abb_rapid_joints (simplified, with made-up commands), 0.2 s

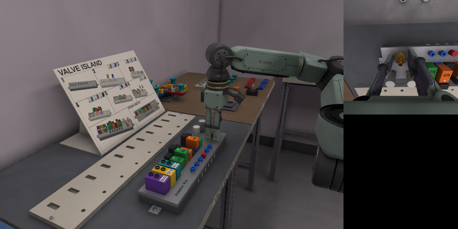R joints 94 104 -70 121 -68 99 -146, 556 -189 56, 0 0 -100, 3 100 0, 36. Torso joints 576. Base. Camera 333 535 425, 43 -82 -38, -89 -46 -2
MoveAbsJ [93.5,104.2,-70.4,121.2,-67.7,98.6,-146.4], v10, fine, tool0;
g_MoveTo 36.4;
Set_torso [576.1];
Set_base [0.0,0.0,0.0];

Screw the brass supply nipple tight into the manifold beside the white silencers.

MoveAbsJ [93.6,104.2,-70.4,121.2,-67.7,98.7,-146.5], v10, fine, tool0;
g_MoveTo 14.4;
